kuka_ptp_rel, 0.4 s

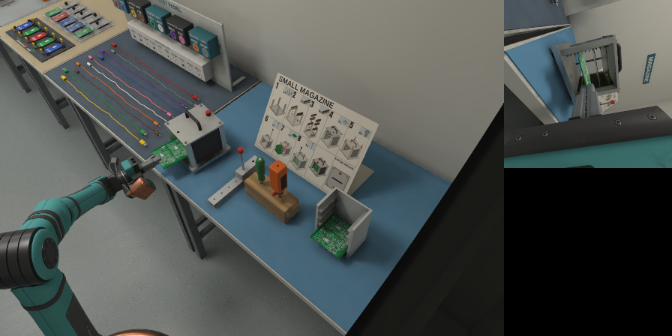R joints -46 8 123 71 -71 45, 673 349 71, 96 -29 1, -1 1 100, 0. Base. Camera 174 -600 1142, 47 45 -76, 61 -78 -8

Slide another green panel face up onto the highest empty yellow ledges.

PTP_REL {A1 1.14, A2 -0.39, A3 0.61, A4 -2.17, A5 1.83, A6 0.92}
GRIP(0.0)
